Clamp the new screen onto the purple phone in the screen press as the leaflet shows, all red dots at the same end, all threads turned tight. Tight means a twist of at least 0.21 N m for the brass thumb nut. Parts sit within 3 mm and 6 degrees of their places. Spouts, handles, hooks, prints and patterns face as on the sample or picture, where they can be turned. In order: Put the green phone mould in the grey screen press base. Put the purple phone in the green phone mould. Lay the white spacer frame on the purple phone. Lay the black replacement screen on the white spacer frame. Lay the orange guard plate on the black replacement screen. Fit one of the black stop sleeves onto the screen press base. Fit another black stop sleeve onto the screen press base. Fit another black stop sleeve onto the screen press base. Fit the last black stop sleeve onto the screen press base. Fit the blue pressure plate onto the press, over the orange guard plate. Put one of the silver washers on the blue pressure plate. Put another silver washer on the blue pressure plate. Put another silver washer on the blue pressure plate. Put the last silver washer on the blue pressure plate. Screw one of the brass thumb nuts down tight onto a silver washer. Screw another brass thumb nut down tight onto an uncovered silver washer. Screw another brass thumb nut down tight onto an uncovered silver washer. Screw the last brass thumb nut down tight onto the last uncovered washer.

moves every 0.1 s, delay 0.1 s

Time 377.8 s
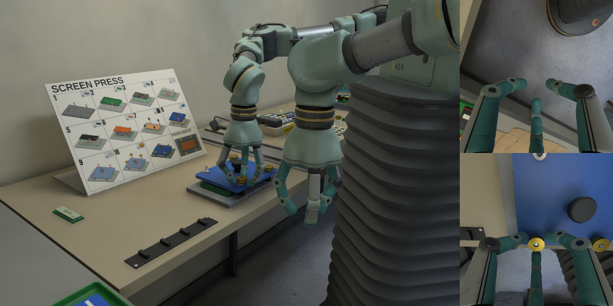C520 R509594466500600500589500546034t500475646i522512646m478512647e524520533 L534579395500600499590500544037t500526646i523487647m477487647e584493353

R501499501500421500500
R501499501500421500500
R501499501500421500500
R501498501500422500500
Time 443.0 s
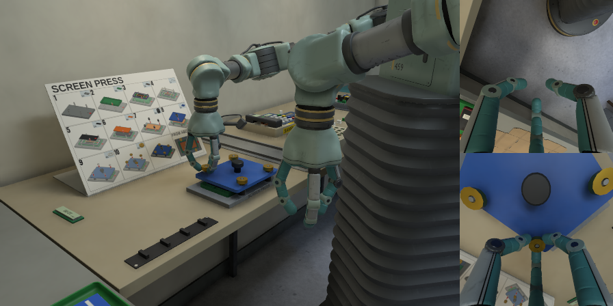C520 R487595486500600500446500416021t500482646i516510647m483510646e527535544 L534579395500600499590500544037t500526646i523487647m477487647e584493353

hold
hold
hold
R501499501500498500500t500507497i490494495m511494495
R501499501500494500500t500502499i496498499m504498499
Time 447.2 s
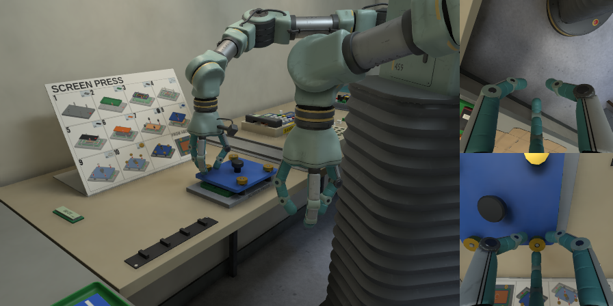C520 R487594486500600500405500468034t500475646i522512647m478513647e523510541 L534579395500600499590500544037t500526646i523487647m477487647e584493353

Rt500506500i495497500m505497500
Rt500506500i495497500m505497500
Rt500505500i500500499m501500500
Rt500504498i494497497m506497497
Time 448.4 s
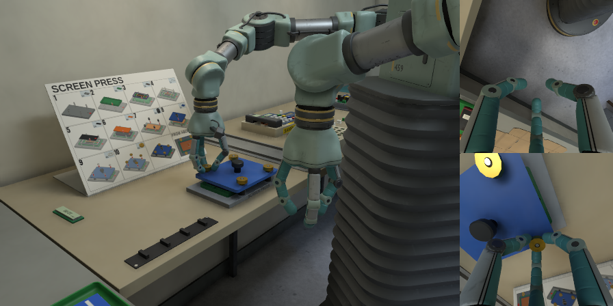C520 R487595485501600500402500522021t500482646i518509647m484510646e523512541 L534579395500600499590500544037t500526646i523487647m477487647e585493353

R501499501500579501500t500508496i487494494m510494495
R501499502500579500500t500509495i486494493m512493494
R501499502500579500500t500510495i484493492m513492493
R501499502500579500500
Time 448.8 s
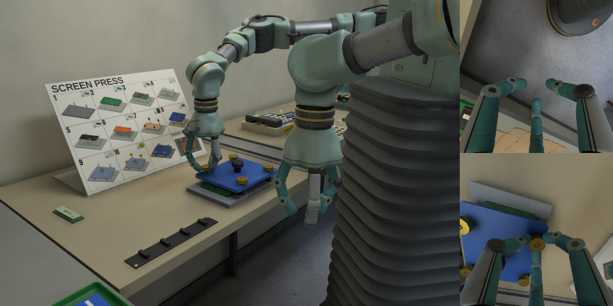C520 R487595485500600500451500587021t500482646i517509646m484509646e523514542 L534579395500600499590500544037t500526646i523487647m477487647e585493353

R501498502500580500500
R501498502500580500500m513493494
R501498502500580500500
R501499502500579500500
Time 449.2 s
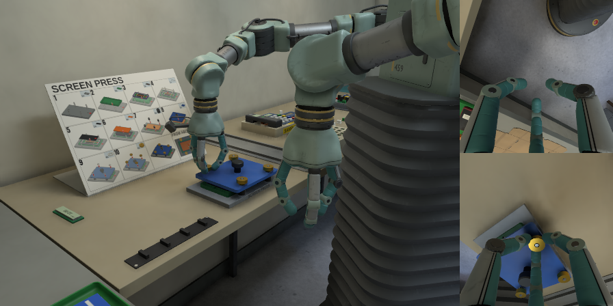C520 R487595485501600500534500594021t500482646i517509646m484509646e524517543 L534579394500600499590500544037t500526646i523487647m477487647e585493353

R502499502500579500500e502514501
R502499502500579500500
R502499502501579500500
R502499502501580500500
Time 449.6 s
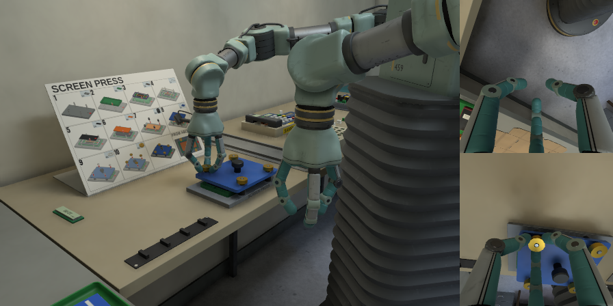C520 R486595485500600500597500526021t500482646i517509646m484508646e524521544 L534579395500600499590500544037t500526646i523487647m477487647e585493353

R502499502501580500500t500511495i485494493m513494493
R502499502500580500500e503517499
R503499502500579500500
R503499502500579500500
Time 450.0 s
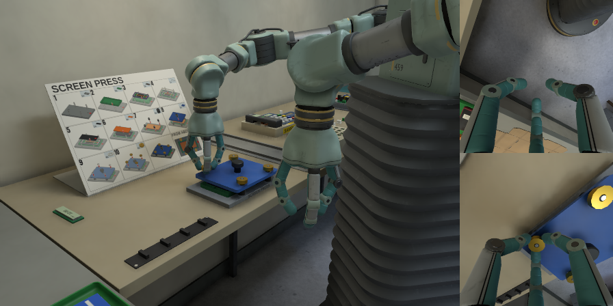C520 R486595485500600500588500453021t500482646i517509646m483508646e525524544 L534579395500600499590500544037t500526646i523487647m477487647e585493353

R503499502500579500500
R503498502500579500500
R503499501500580500500
R503499501500578500500
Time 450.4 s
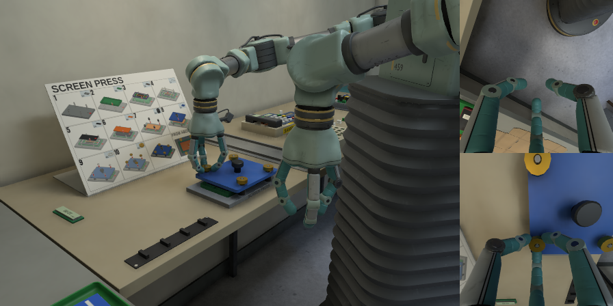C520 R486595486500600500523500403021t500482646i517508646m485511646e526529545 L533579395500600499590500544037t500526646i523487647m477487647e585493353

R502499501500571500500i485498494m512488493
R501498501500561500500i484502494m509484493
R501498501500542500500i483505495m507481493
hold
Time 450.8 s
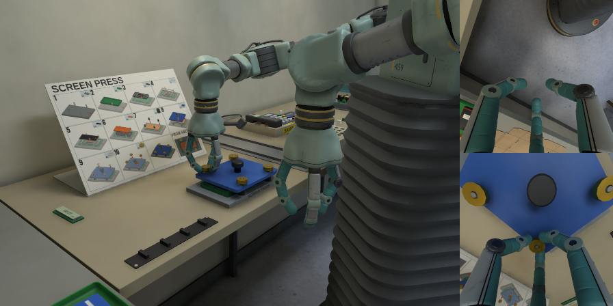C520 R487595485500600500451500413020t500483646i516505646m485514646e527533544 L534579395500600499590500544037t500526646i523487647m477487647e585493353

hold
hold
hold
hold
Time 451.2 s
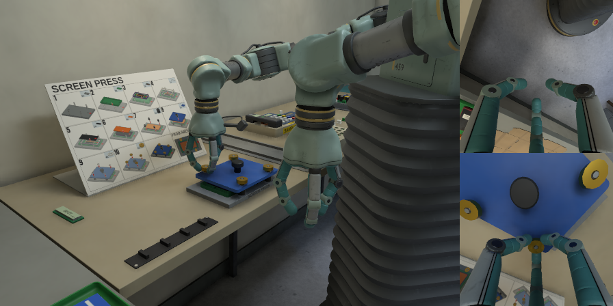C520 R487595485500600500439500421020t500483646i514508646m481511647e527535544 L534579394500600499590500544037t500526646i523487647m477487647e584493353

R499499503500498500500t500507497i491499496m511490494
R499499503500494500500t500502499i497500499m504496499
R499498503500481500500t500499500i501500500m499500500
R499499503500465500500t500498500i502501500m498501500
R499499502500447500500t500497500i502502500m497501500
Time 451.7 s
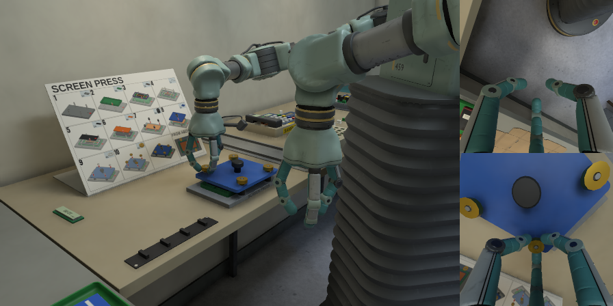C520 R487595485500600500447500415023t500482646i516508646m480512647e527534544 L534579395500600499590500544037t500526646i523487647m477487647e584493353

R500499501499434500500t500496500i502502500m496502500
R501498501499427500500t500495500i505503500m498501500e497488499
R502498501499423500500i506503499
R502498501500422500500i504502500
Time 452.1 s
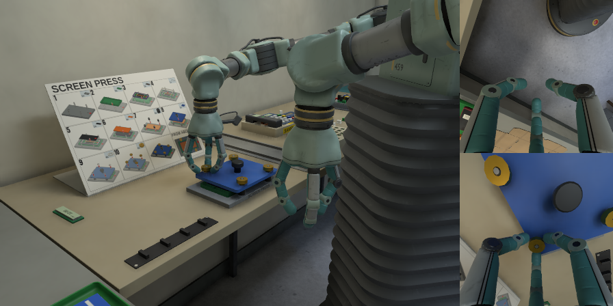C520 R487595486500600500513500401032t500477646i520512647m477513647e526530544 L534579395500600499590500544037t500526646i523487647m477487647e584493353

R501499501500421501500t500499500
R501498501500422500500
R501499501500422500500i499500500
R501498501500422500500
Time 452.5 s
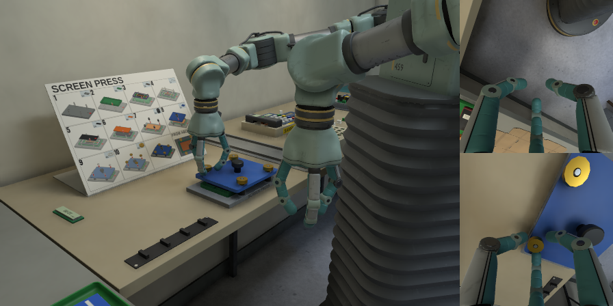C520 R487595485500600500583500444035t500475646i523513647m477513647e525525544 L534579395500600499590500544037t500526646i523487647m477487647e584493353

R501499501499421500500
R501498501499421500500
R501498502500421500500
R501498501500421500500
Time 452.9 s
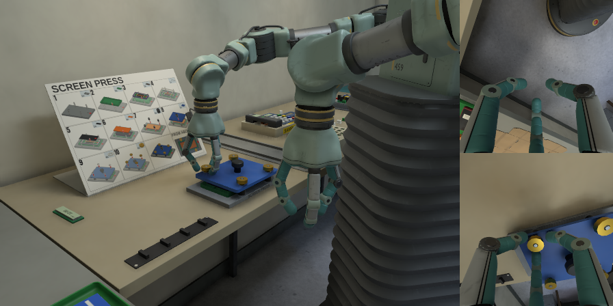C520 R487595485500600500599500515035t500475646i522513646m477513647e524521544 L534579395500600499590500544037t500526646i523487647m477487647e584493353

R501499501500421500500
R501499501500422500500
R501499501500422500500t500499500
R501498501500422500500
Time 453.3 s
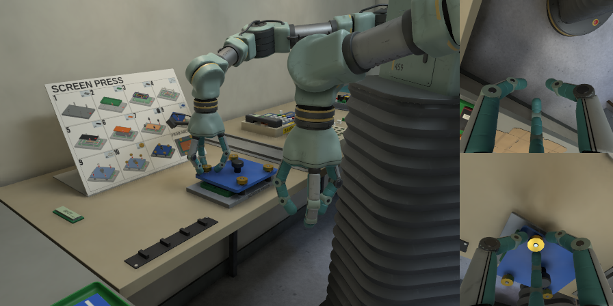C520 R487595485500600500545500590035t500475646i522513646m477513647e524516543 L534579395500600499590500544037t500526646i523487647m477487647e584493353

R501498501499421500500e499497496
R501498502499421500500
R501499502500421500500
R501499502500421500500
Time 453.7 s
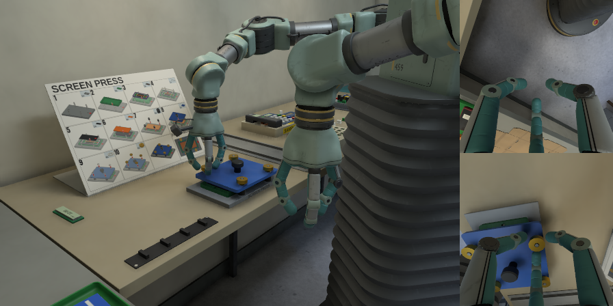C520 R487595485500600500472500596036t500474646i522513646m477513647e524515543 L534579395500600499590500544037t500526646i523487647m477487647e585493353

R502499501500421500500
R501499501500421500500
R501498501500423500500
R501498501500430500500
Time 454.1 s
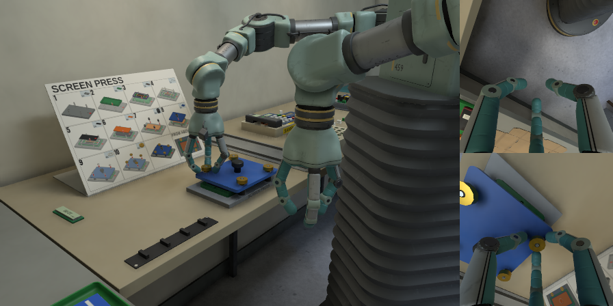C520 R487595486500600500409500542036t500474646i522513646m477513647e523512542 L534579395500600499590500544037t500526646i523487647m477487647e585493353

R501498501500441500500
R501499501500460500500
R501499501500477500500
hold
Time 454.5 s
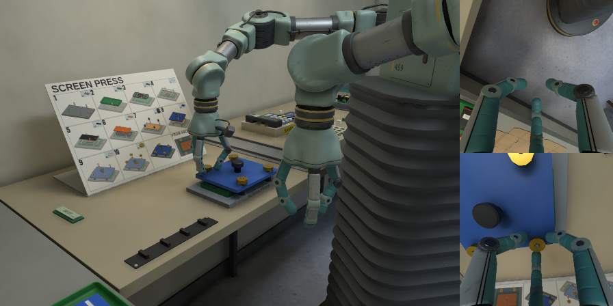C520 R487595485500600500404500473036t500474646i522513646m477513647e523510541 L534579395500600499590500544037t500526646i523487647m477487647e585493353

hold
hold
hold
Rt500503500i497498500m505497499
Rt500504500i496497500
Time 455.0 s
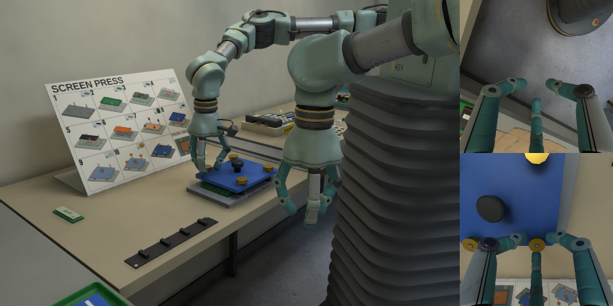C520 R487595486500600500405500468036t500474646i522513646m477513647e523510541 L534579395500600499590500544037t500526646i523487647m477487647e585493353

Rm505497499
Rt500504500i496497500m504497500
Rt500504500i496497500m504498500
Ri498499500m499500500
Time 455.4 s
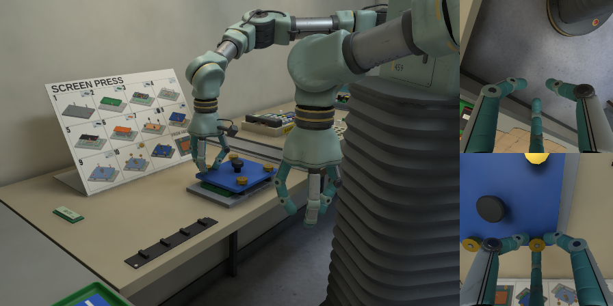C520 R487595485500600500405500468026t500479646i518511647m482510646e523510541 L534579395500600499590500544037t500526646i523487647m477487647e585493353

Rt500499500m501499499
Rt500504498i492496496m508495496
Rt500509496i486492493m515492493
Rt500507497i489494495m511494495
R502498501500503500500t500507497i488493494m512494494
R502498501500514500500t500508497i487493494m513493494
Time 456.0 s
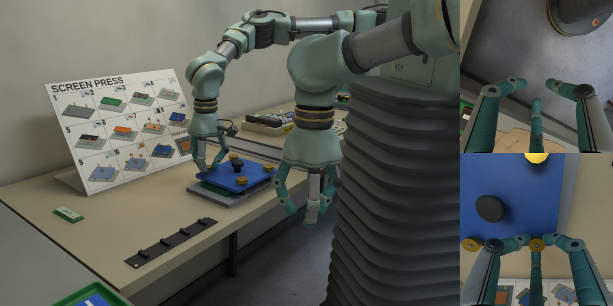C520 R487595485500600500405500468021t500481646i517510646m484509646e523510541 L534579395500600499590500544037t500526646i523487647m477487647e585493353

R502498501500528500500i486492493
R502498501500545500500
R502498501500557500500t500508496m514492493
R501498501500564500500t500510496i484491492m515491492
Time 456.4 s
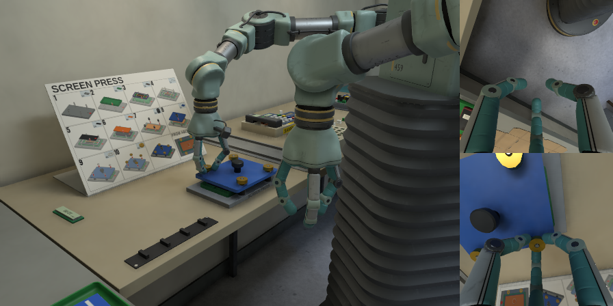C520 R487595485500600500400500499021t500482646i517509646m484509646e523511541 L534579395500600499590500544037t500526646i523487647m477487647e585493353

R501498501500568500500t500511495i482491490m517490491
R501498501500569500500i481491490
R501498501500570501500
R501498501500570501500
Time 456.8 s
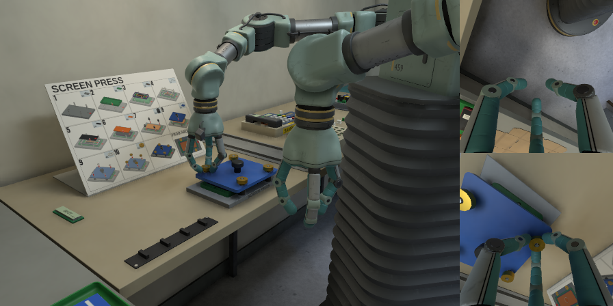C520 R487595485501600500424500565020t500482646i517509646m484508646e523512541 L534579395500600499590500544037t500526646i523487647m477487647e585493353

R501498502500570501500e501511502
R501498502500570500500
R501498502500569500500
R501498502500569500500
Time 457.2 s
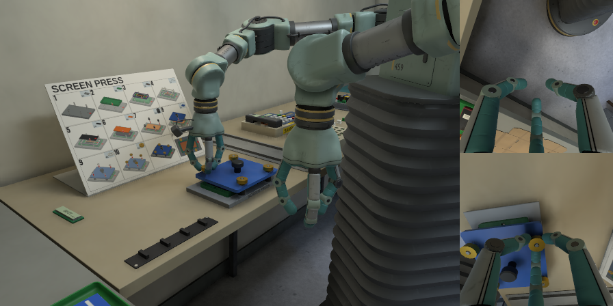C520 R487595485500600500489500599020t500481646i517509646m484508646e524515542 L534579394500600499590500544037t500526646i523487647m477487647e585493353

R501498502500569501500t500512494m517492490
R502498502500570501500
R502498502500570500500
R502498502500570500500
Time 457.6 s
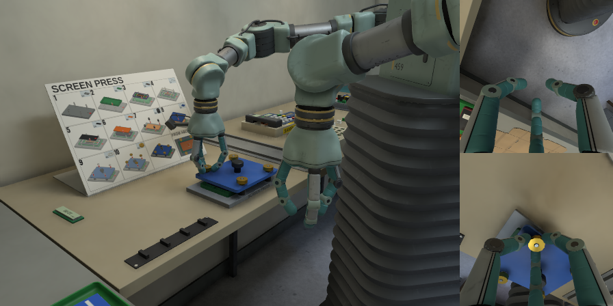C520 R487595485500600500560500580020t500481646i517509646m484508646e524518543 L534579394500600499590500544037t500526646i523487647m477487647e584493353

R501498502500570500500
R502498502500570500500
R502498502500569500500t500513494i480495490m515490491
R502498502500563500500i480499491m514487490e502514499
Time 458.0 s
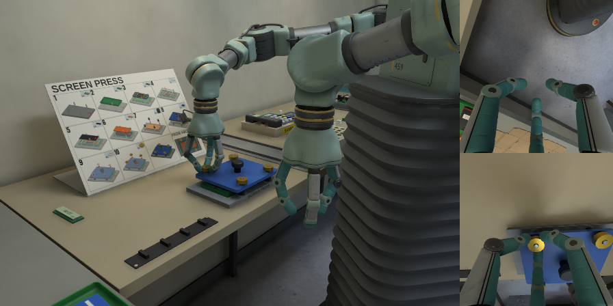C520 R487595485500600500600500509020t500481645i518502646m488513646e524521544 L534579395500600499590500544037t500526646i523487647m477487647e584493353

R502498501500553500500i479503492m512483491
R503498501500536500500i478507492m509479491
R502497500500520500500i480509493m508476490
R501498499t501512494m508474490
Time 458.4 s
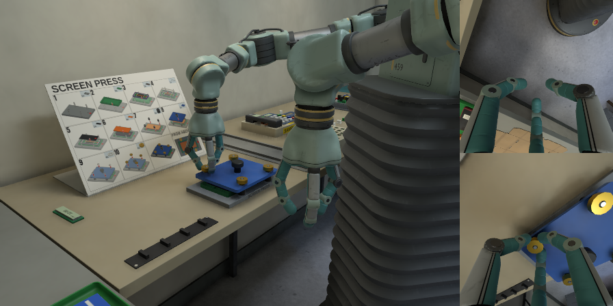C520 R487595486500600500593500463018t500482646i513504645m489516645e525525545 L534578395500600499590500544037t500526646i523487647m477487647e584493353

R500498499
hold
Rt501513494i484505494m507474490
Rt501510496i490500496m508482493
R500498499500498500500t500503499i496501499m503494498
R500498499500497500500t500499500i500501500m499500500
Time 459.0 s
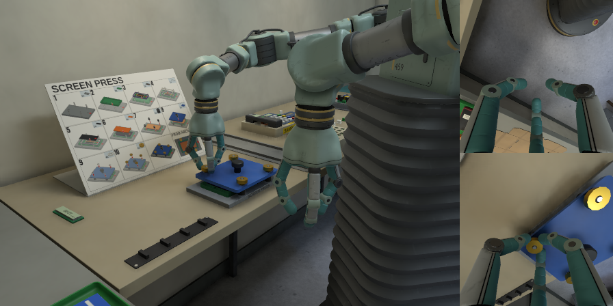C520 R487595486500600500592500460018t500481646i514504645m490516645e525525545 L534578395500600499590500544037t500526646i523487647m477487647e584493353

R500498499500498500500t500498500i501502500m498501500
R501498499499501500500t500497500i502502500m496501500
Rt500496500i502503500m495501500
Rt500496500i505506500m492500500
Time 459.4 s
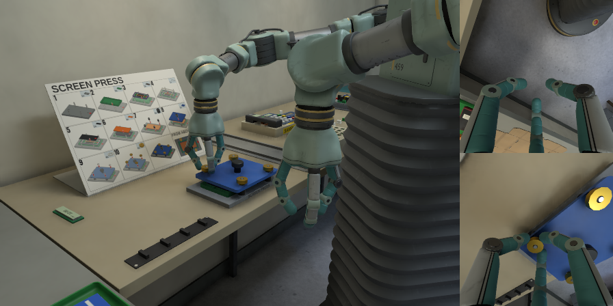C520 R487595486501600500592500462024t500479646i517505645m488518645e525524544 L534579395500600499590500544037t500526646i523487647m477487647e584493353

R501499501500501501500i505508501m492497501
Rm494496501
Ri502503501m496496501
R501499501500500500500
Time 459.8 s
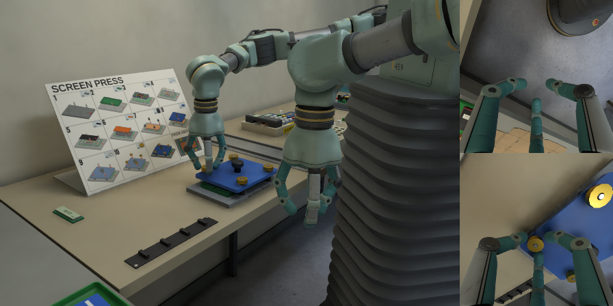C520 R487595485500600500592500460035t500475646i522513646m479515646e525525544 L534579395500600499590500544037t500526646i523487647m477487647e584493353

Rt500503500i497498500m502497500
Ri496498500m504497500
Rt500504501i496498500m504497500
Rt500504500i496498500m504497500
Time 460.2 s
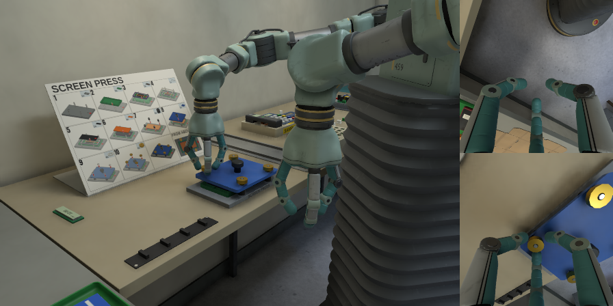C520 R487595485500600500592500460029t500477646i520512646m481512647e525525544 L534579395500600499590500544037t500526646i523487647m477487647e584493353

Rt500504500i496497500m504497500
Rt500501500i496497500m504497500
Ri500499500m501499500
Rt500506497i493496496m507496496
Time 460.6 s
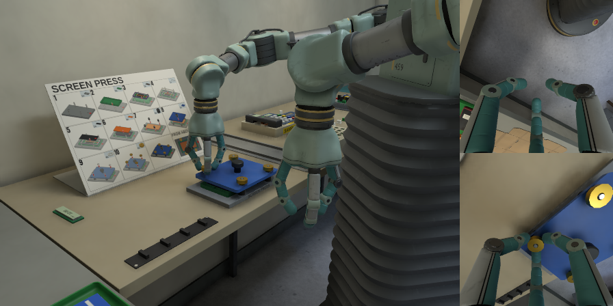C520 R487595485500600500592500460024t500479647i517510647m483510647e525525544 L534579395500600499590500544037t500526646i523487647m477487647e584493353

Rt500512495i487493493m514492492
Rt500515493i483490490m518490489
R501498502500499500500
R501498502500497500500
R501498501500493500500i484491491
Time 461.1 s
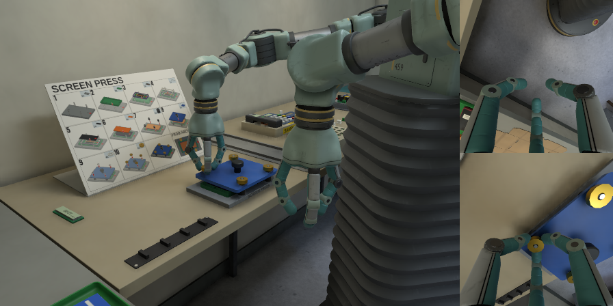C520 R487595485500600500592500460021t500481646i516509646m484510646e525525544 L534579395500600499590500544037t500526646i523487647m477487647e584493353

R501498501500489500500
R501498501500486500500
R501498501500486500500
R501498501500488500500
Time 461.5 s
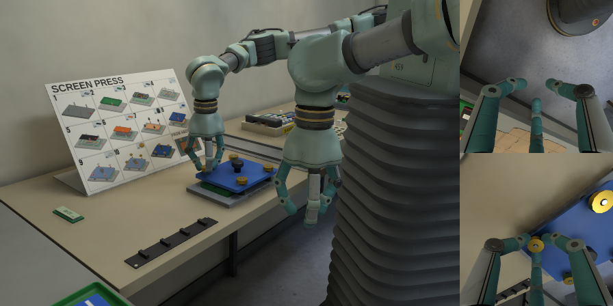C520 R487595485500600500595500469021t500481646i516509646m484509646e525524544 L534579395500600499590500544037t500526646i523487647m477487647e584493353

R501498501500492500500
hold
hold
hold
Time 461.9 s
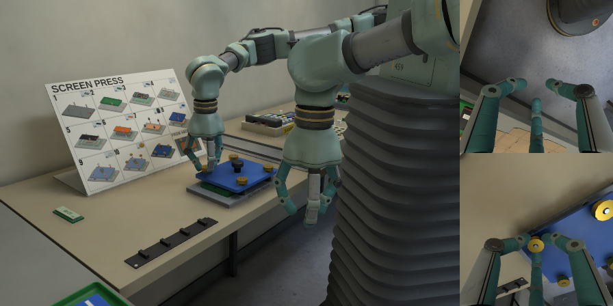C520 R487595485500600500598500480021t500481646i516509646m484509646e525523544 L534579395500600499590500544037t500526646i523487647m477487647e584493353

Rm517489490
hold
R502498501500499500500t500510496i488493494m513492493
R502498501500498500500t500503499i496498498m505497498
Rt500499500i501500500m499500500
R501498501499510500500t500498500i502501500m498501500
R501498501500526500500t500497500i503501500m498502500
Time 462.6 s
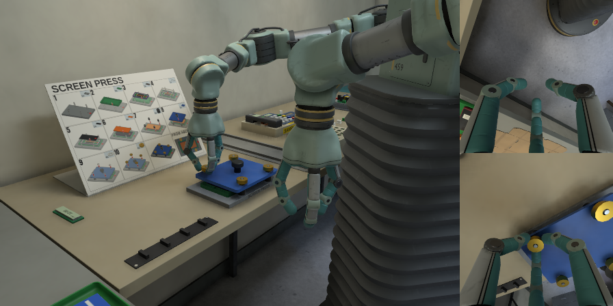C520 R487595485500600500598500481024t500479647i517510646m483510647e525523544 L534579395500600499590500544037t500526646i523487647m477487647e584493353

R501499501500545500500t500497500i503502500m497502500
R501499502500559500500
R501499501500567501500i502502500m497502500
R501499502500570500500t500499500i502501500m498501500
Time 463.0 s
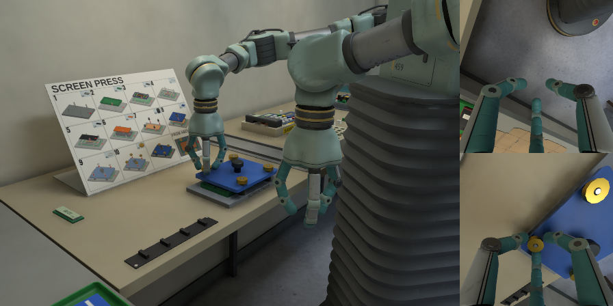C520 R487595485501600500579500439031t500476647i520512646m480512647e525526544 L534579395500600499590500544037t500526646i523487647m477487647e584493353

R502499501500571500500t500499500
R501499501500571500500t500499500
R501499501500572500500m499500500
R501499501500571500500
